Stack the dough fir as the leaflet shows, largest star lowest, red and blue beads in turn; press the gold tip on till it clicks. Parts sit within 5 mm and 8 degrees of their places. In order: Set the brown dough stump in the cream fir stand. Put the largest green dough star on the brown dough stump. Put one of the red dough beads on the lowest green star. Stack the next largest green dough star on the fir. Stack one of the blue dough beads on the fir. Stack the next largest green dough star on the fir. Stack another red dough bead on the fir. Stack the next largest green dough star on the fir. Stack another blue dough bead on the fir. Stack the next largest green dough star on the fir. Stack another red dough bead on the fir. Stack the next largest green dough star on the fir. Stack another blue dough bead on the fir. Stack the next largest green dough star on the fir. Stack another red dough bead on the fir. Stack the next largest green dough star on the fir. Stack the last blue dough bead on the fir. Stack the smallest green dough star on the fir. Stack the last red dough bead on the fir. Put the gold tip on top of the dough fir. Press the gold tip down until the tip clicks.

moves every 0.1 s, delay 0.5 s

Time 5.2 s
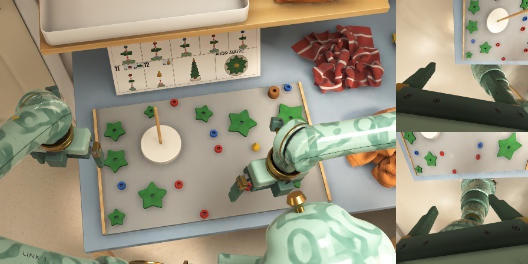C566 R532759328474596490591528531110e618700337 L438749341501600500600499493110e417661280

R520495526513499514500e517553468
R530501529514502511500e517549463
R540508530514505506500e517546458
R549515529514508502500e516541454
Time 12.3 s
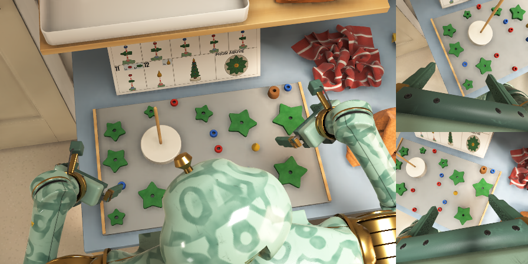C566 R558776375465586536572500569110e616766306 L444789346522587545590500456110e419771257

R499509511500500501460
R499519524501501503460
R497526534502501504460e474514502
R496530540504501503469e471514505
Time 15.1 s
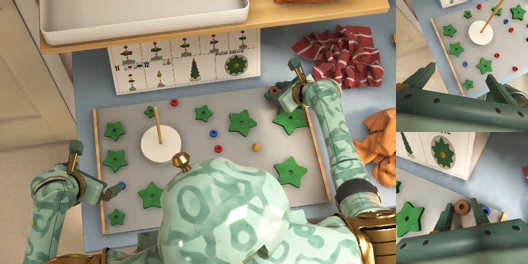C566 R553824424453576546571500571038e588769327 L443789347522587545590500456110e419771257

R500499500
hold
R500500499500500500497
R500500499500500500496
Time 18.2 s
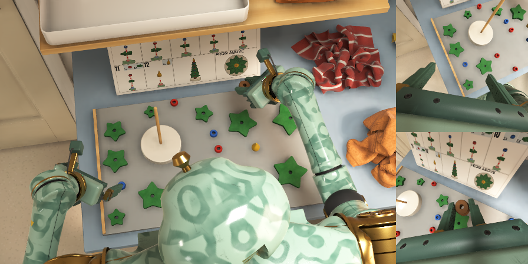C566 R527794411451575544567500574028e582773322 L443789347522587545590500456110e419771257

R462469477
R462469476499498500500
R462471476
R460475477500499501500
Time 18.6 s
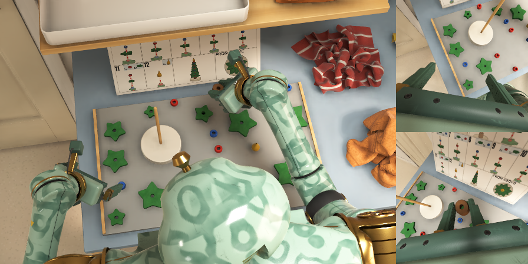C566 R509782401450576543565500576028e573773322 L443789347522587545590500456110e419771257

R459480478e477491505
R464492482500499500500e488492507
R473501488e496494507
R486503494e500497505
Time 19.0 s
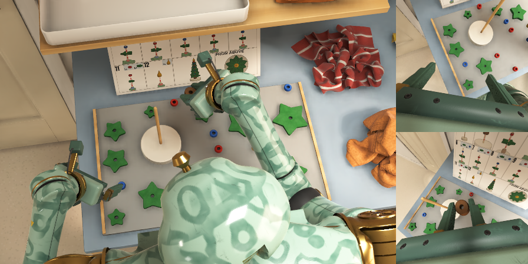C566 R493769391449576541564500577028e559771324 L443789347522587545590500456110e419771257

R496501498
hold
hold
R500502500
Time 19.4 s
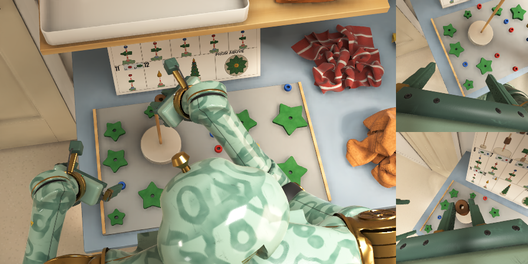C566 R477763383449576541563500578028e549768325 L443789347522587545590500456110e419771257

R500504501
R500506501
R500508500
R500512499
R500518500
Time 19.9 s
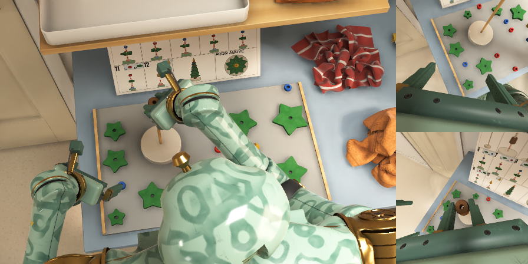C566 R475763382449576541563501578028e549767326 L443789347522587545590500456110e419771257

R500531500
R500544500
R501550500
R501551500
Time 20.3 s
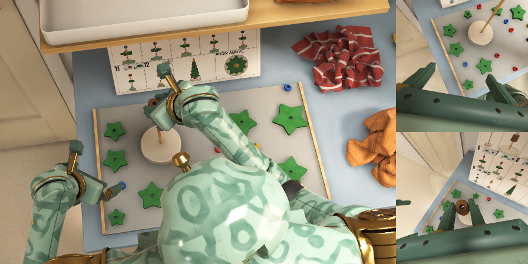C566 R474766382449576540563501578028e550767326 L443789347522587545590500456110e419771257

R501551500500500500497
R501550499500500500509
R501550499
R500548500501500501497
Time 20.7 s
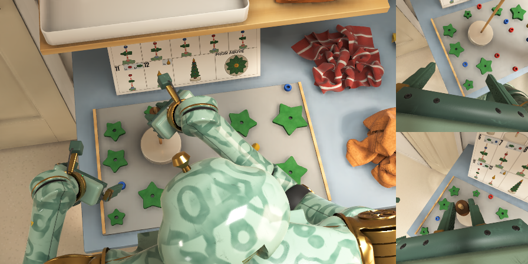C566 R474779382449576540563501578028e556770324 L443789347522587545590500456110e419771257

R500538500501500501509
R501526500500500500500
R501513499
R501505500500500500512
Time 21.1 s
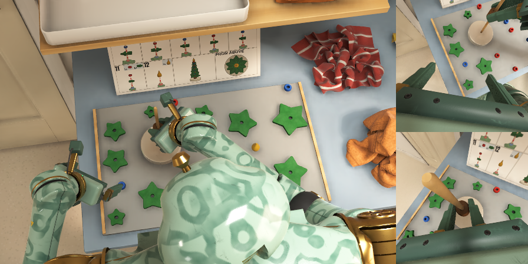C566 R474801383449576540563501578027e562773321 L443789347522587545590500456110e419771257

hold
R500500500
hold
hold
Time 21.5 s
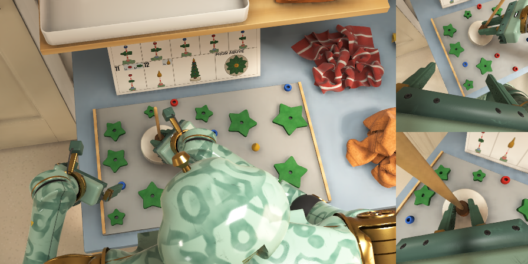C566 R474817383449576541563501578027e563774319 L443789347522587545590500456110e419771257

hold
R506495495
R513490490500501500500
R519488489500507500500
R523489490500513500500
R528490493500517500500
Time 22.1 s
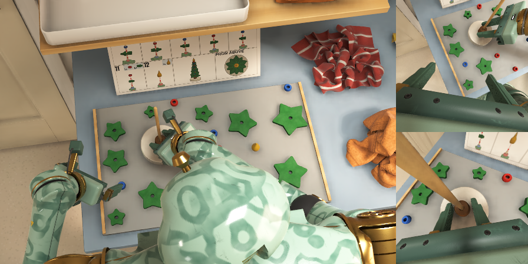C566 R474819383449576541563501578039e562774319 L443789347522587545590500456110e419771257

R531490497500519500500
R533491500500520500500
R533492502500520500500
R533493504500520500500e500503482
